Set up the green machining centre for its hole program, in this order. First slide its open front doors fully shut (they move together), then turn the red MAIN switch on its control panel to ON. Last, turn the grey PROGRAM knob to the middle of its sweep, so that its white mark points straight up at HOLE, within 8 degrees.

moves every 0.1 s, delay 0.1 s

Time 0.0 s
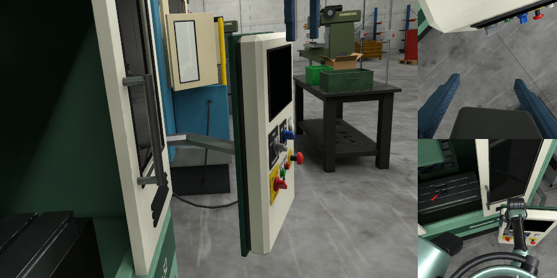C516 R552505448500600500573500568080e620453418

hold
R494503495
R484509488
R477515474503499504500
R475520457507497509500e511505499
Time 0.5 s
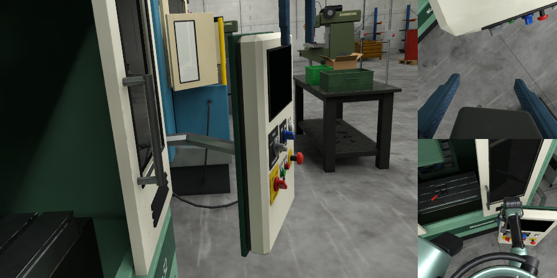C516 R545509443498600502573500569080e618454419

R472521450509496513500e512503498
R463520453511495516500e503505501
R451519463513494518500e489507505
R440519474514493520500e476510508
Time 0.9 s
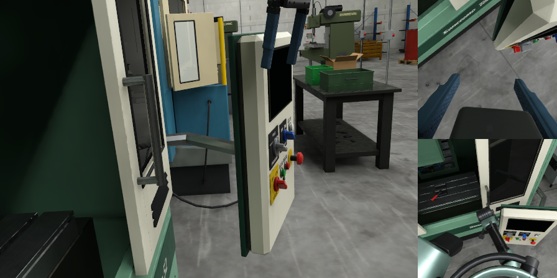C516 R528518424475595519567502574080e619456419

R435518485514493520500
R433517495514493520500
R434516506513493520500
R436517517513493519500e470536506
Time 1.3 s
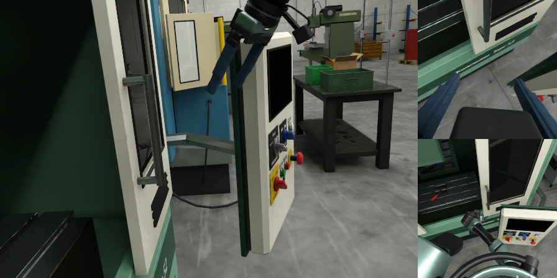C516 R503525421450580533559503581080e607462423

R440517528512494517500e474535503
R444517536510496514500e475535501
R452517539508497510500
R460516537507498508500e478526496
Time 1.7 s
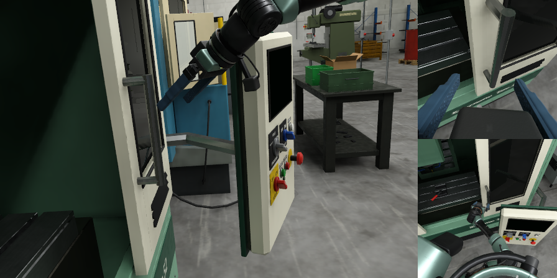C516 R475534436431560540551502586080e592480425

R468515531505499505500
R475514524
R481512518501500501500
R487509512
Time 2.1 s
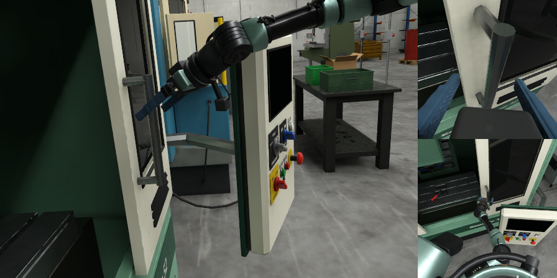C516 R464540446427555541549500587080e583486423

R494505507
R498502504
hold
hold
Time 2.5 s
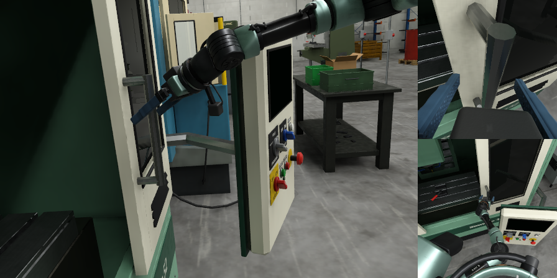C516 R462541448427554542550500587080e581487422

R500500501500500500460
R499503504500500500460
R498506506500500500460
R498504504500500500460
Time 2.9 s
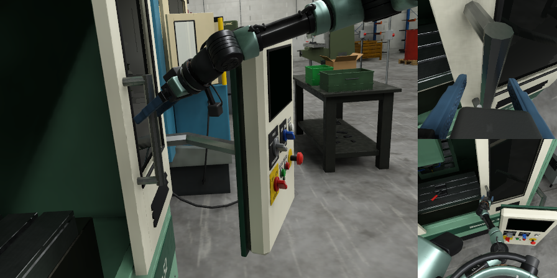C516 R461542450427554542550500587046e581488422

R499501500500500500460
R500500493500501500469
R500500486
R500500471e498502499
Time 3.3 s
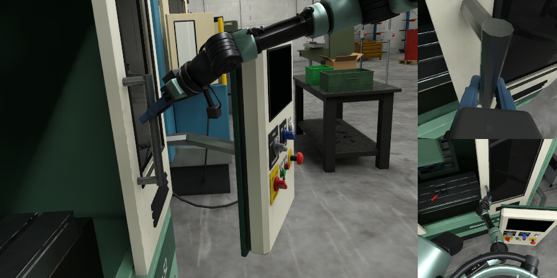C516 R461543450428554543551500586022e580489422

R500500453500498500500e495504498
R500500434e494507497
R499500421
R498500416
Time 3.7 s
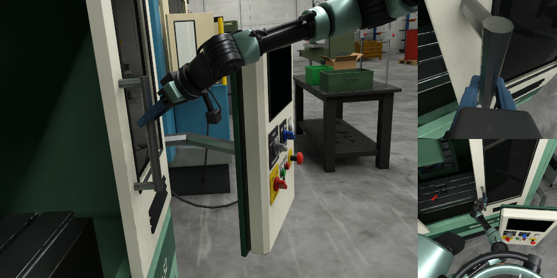C516 R461543438429554545554499584022e580490421

R497500419e479509490
R497501426e475506488
R496501432e473506486
R496501435e472507484
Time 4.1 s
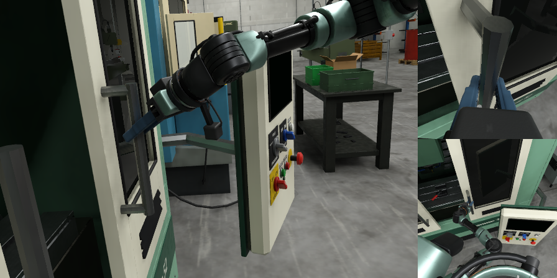C516 R461543410428554544553500585022e572495418

R496501435e471508481
R496501437e472507480
R496501442e474506480
R496501451e479505483
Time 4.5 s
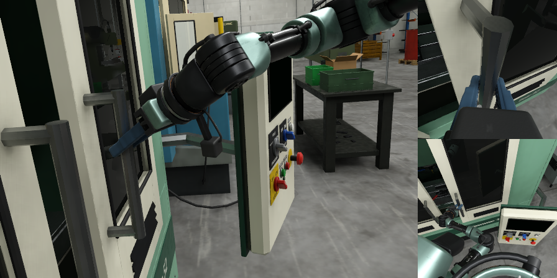C516 R460543389429554545553500585022e561498412

R496501462e483503485
R496501475
R496501483
R496501488
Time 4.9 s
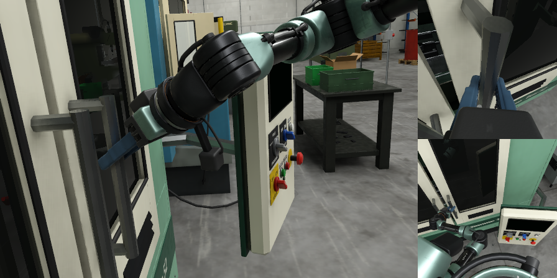C516 R460543377428554543552500586022e554500406

R496501489
R496501487
R496501486
R496501484
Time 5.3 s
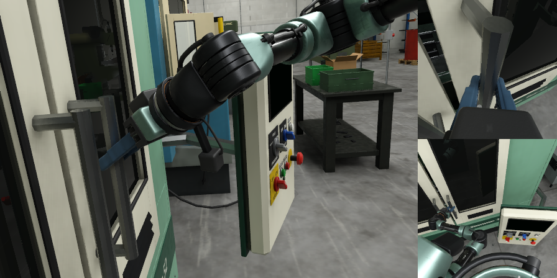C516 R460543376428554544552500586022e553500405

R496501484
R496501484
R496501485
hold
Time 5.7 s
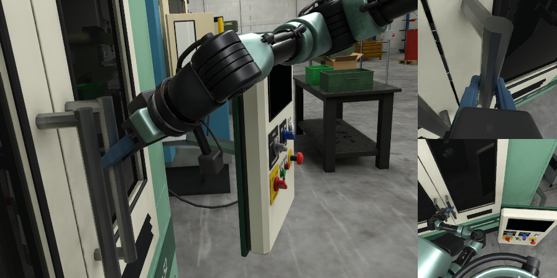C516 R459543374428554544552500585022e552500404

hold
R496501493500497500530
R497500498
R505495498
R517489496500499499500e505494507
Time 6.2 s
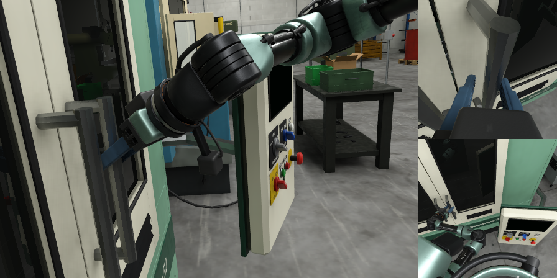C516 R459543373427554542550500587042e553500404

R530488497499493498500e518490519
R539493503500486496500e537488532
R541502519501483496500e557486539
R540509535502484497500e573482540
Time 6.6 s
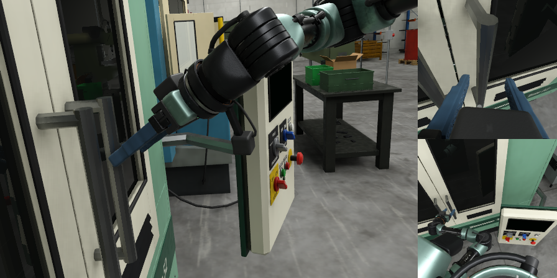C516 R470538372425557534540499592052e562497412

R539513544502486499500e579482530
R538515546503489501500e580486519
R538515545504491502500e577489508
R540516543504493503500e572490499
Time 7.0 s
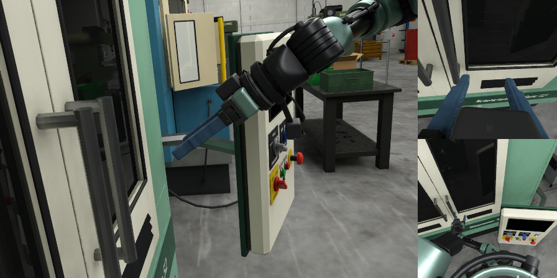C516 R488543389420557520520494598052e596490424

R542518541504494503500e568494491
R543519538504495503500e565500484
R544521536505496503500
R545525534506497502500
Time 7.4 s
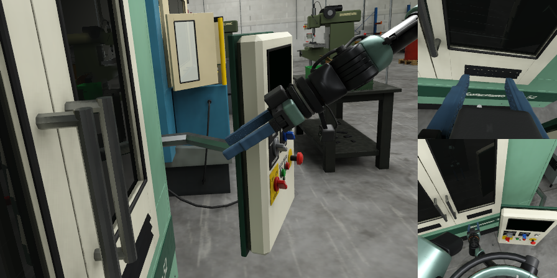C516 R510552409416551515510487599052e633489416

R544528533507497502500
R542530532508497503500
R538533533509497504500
R534536536511498504500
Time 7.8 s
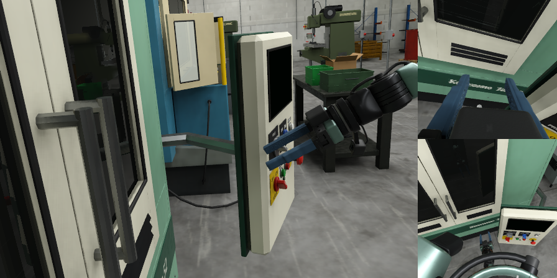C516 R528563421413547517507478597052e649496404

R528536540513499505500
R522535545514500506500
R517534549516502508500
R515532549517503509500
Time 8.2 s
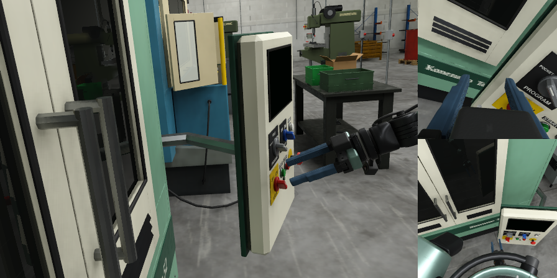C516 R541579438410537523507460591052e652520384

R511528539517503509500
R507526529516504509500
R501522522514504509500
R494516515513504509500
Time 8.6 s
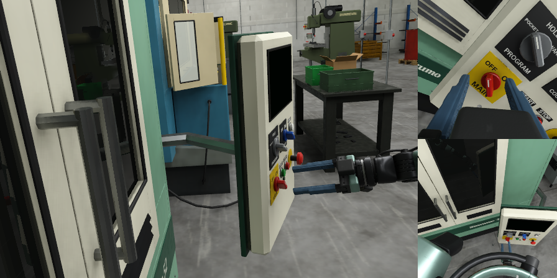C516 R547593457407514535519437576052e627542377

R490511510511504507500
R489506507507503504500
R492501505503502502500
R496500503501501500500
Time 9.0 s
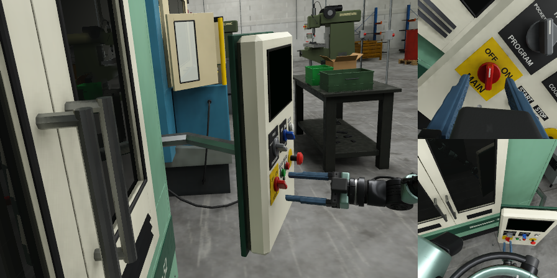C516 R543596461408500540528430565052e614543383

hold
hold
hold
R495500502500501500460
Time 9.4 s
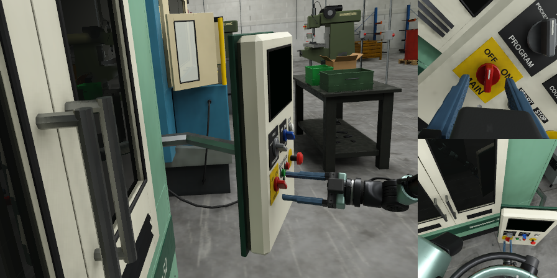C516 R543596461408500540528429565052e614543383

R490499504500501500460
R492500503497501502460
R497500502492501504464
R500500500483500506500
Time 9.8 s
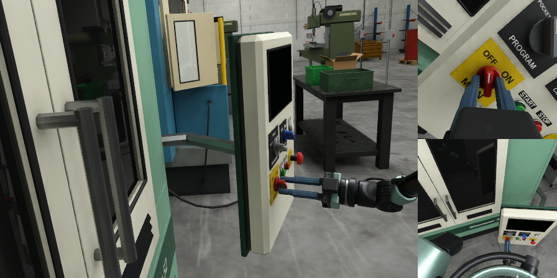C516 R540596462409499541531432567015e612543385

R500500499475500510500
R500500499467500514500
R500500500462500516500
R500500500460501516500
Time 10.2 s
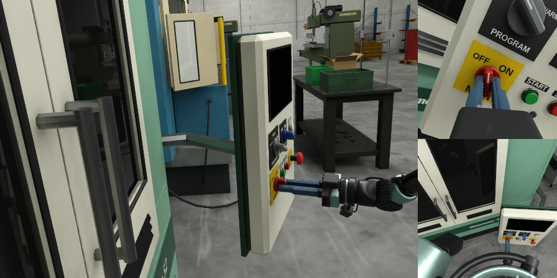C516 R540596462409500541539471588011e613543385

R500500500460501517500
R500500500460501517500
R500500501461501516500
R501500501466501514500
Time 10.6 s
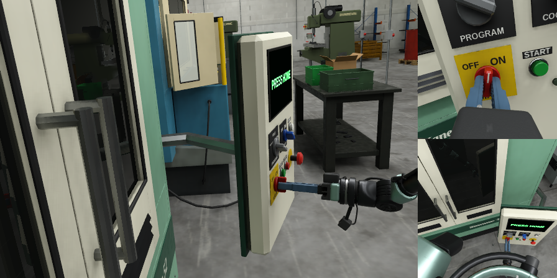C516 R540596462409500540537543582011e613542386

R501500501473501511500
R501500502481501508500
R501500502488501505500
R501500502494501502500
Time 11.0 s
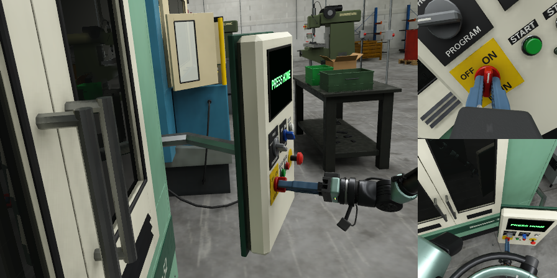C516 R540596462409500540529571565011e614541387

hold
hold
R506500500499501501540
R511499497501501500540
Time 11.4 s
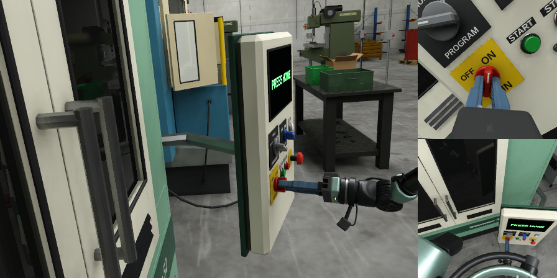C516 R541596462409500541528571564021e614542387

R518496492512501495531
R523490491525501490500
R520483493536500485500
R513478495543500482500
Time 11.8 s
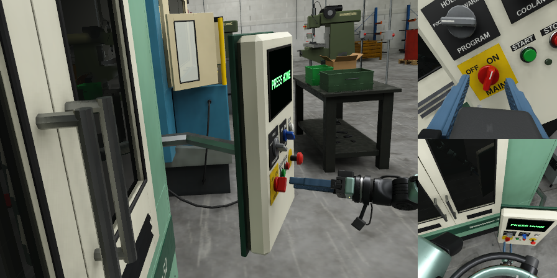C516 R548593459409500542536549579052e622543380

R507475498546500481500
R502473500547499481500
R499473501547499481500
R497474503547500481500
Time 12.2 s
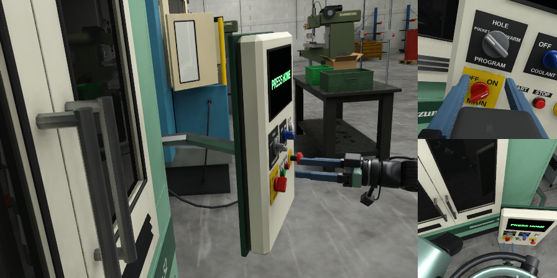C516 R551581458409500541540474588052e630543371

R491476505547500482500
R486480507544500483500
R484489506529500489500
R486496506513500495500
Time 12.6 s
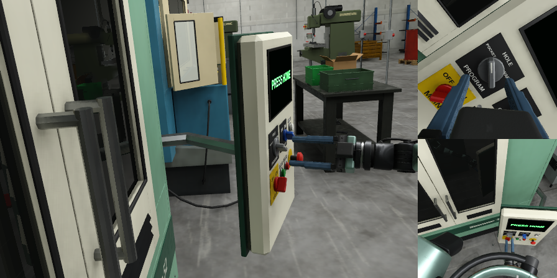C516 R546572461409500541523417551052e629544368

R492499504
hold
R500500500
hold
R499500500500500500460
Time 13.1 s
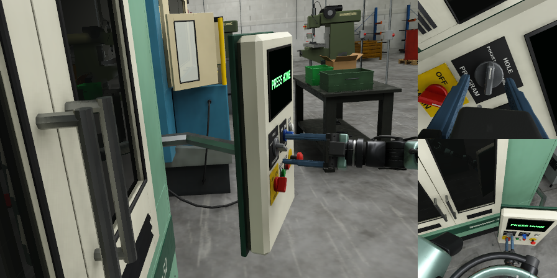C516 R543571462409500541521413545052e627545370

R494499503500500500460
R489499505499499500460
R492500504496499501470
R498500502491500504500
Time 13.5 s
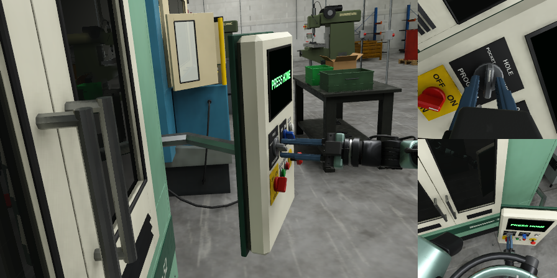C516 R540571464409500540521414547011e626544373

R499501500481500507500
R499501500471500511500
R499501500462500515500
R499501500457500517500
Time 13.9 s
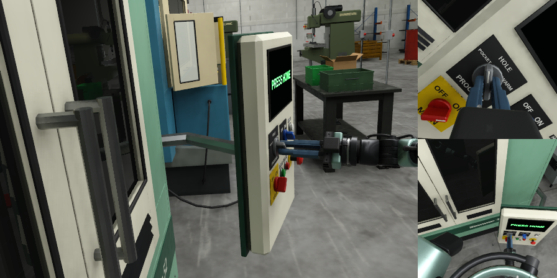C516 R540571464408500540530432567011e627543374

R499501500461500515500
R499501501469500512500
R499501501479500508500
R499501501486500505500
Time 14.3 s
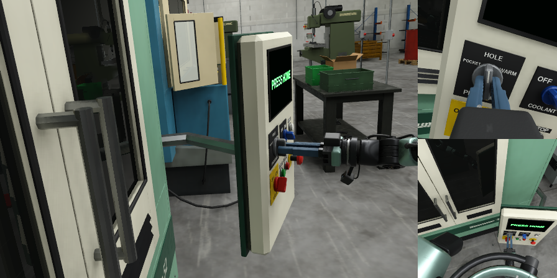C516 R540571464409500540540491591011e631540377

R499501501493500502500
hold
hold
R501501500500500500540
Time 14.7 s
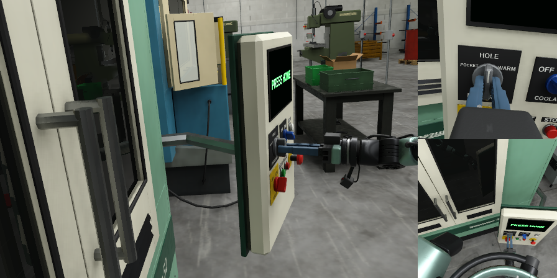C516 R540571464408500540540500592011e632540378

R504501499500500500540
R511501496500500499540
R517499493501500499540
R524499490501500500538
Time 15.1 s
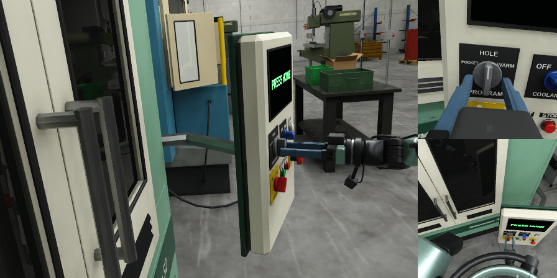C516 R544571462409501540540501591050e633539377

R529500489
R529500489
R525500490
R518500493
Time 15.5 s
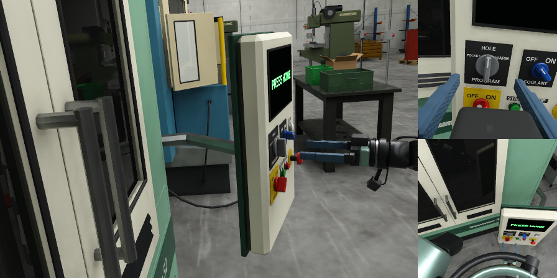C516 R555571457409500541541500591080e640538370

R511500496
R505500498
hold
hold
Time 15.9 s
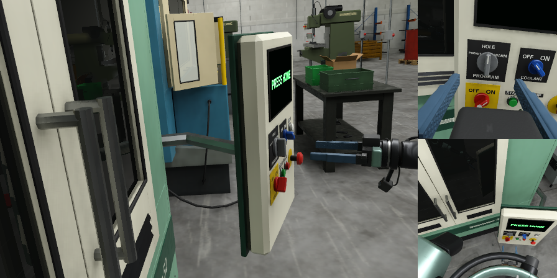C516 R560571455408500540540500592080e643537367

hold
hold
hold
hold
